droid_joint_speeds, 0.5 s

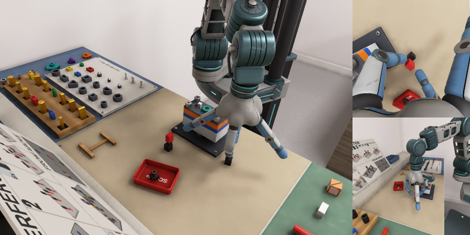R joints -27 -41 22 91 0 67 26, 365 451 68, 0 -1 -100, 75 66 -1, 33, tips 0 -26 157, 124 0 138, 0 26 157, -124 0 138. Torso joints 518. Base. Camera 740 841 537, -38 -71 -60, -89 45 3

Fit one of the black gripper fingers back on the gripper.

[0.02, -0.04, 0.11, 0.15, 0.00, -0.27, 0.02, 0.79, 0.000, 0.000, 0.000, 0.000, 0.000, 0.000, 0.000, 0.000, 0.000, 0.000, 0.000, 0.000, 0.000, 0.000, 0.000, 0.000]
